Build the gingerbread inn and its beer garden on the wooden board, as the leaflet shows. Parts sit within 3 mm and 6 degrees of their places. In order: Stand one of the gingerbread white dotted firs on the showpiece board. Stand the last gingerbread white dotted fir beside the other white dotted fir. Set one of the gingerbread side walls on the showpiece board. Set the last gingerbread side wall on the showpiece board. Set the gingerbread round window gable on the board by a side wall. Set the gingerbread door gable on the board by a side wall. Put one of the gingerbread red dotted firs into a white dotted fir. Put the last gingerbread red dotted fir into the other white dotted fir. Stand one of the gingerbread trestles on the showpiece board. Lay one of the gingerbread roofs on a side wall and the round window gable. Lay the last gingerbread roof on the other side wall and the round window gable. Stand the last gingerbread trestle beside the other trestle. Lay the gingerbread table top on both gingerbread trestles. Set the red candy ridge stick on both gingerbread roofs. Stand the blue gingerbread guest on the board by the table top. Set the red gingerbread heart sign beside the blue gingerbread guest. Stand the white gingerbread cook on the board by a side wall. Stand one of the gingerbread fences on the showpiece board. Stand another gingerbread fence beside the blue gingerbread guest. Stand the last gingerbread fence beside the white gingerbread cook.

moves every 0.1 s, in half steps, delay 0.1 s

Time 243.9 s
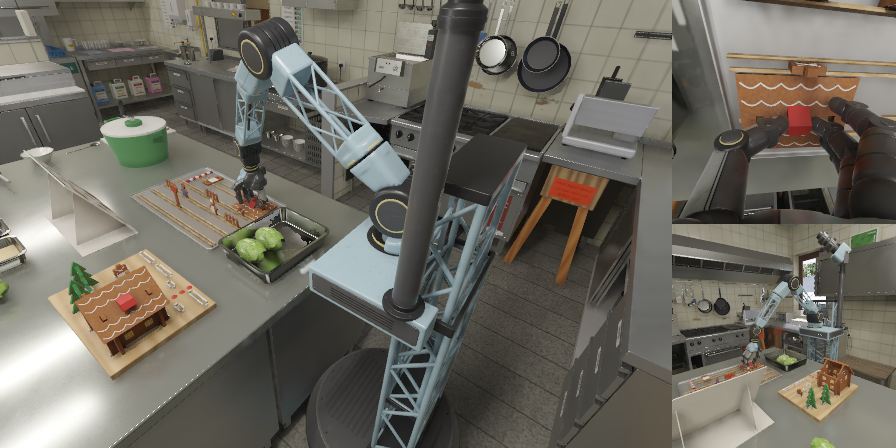C534 R424686559499599517421489561027t500495673i530566678m500545679r470566678e462530482

R500440498t500507494
R498446496t500508494
R498464496498498500500t500509495
R498482498
hold
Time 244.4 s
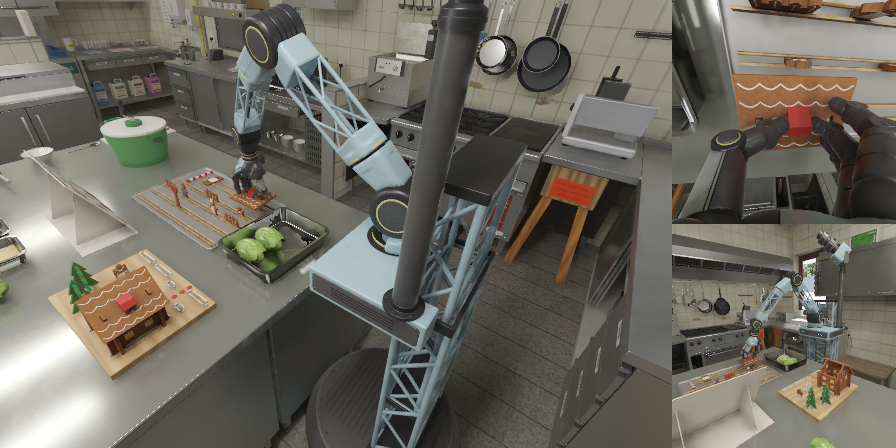C534 R424674558498599516421489560026t500496670i530566678m500545678r470566678e467522478

hold
hold
R494484490498498500500
R485470479496494500500
R470458455492488498500
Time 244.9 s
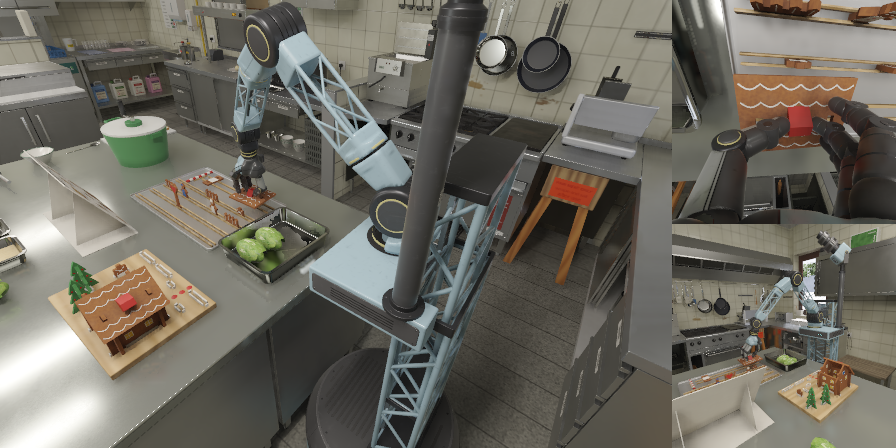C534 R424672558499599515421490560026t500496670i530566678m500546678r470566678e468521477

R457458436488482498500
R449466422486478499500
R447474414484476497500e499490478
R444482410482474497500e491498482
R442490408482474497500
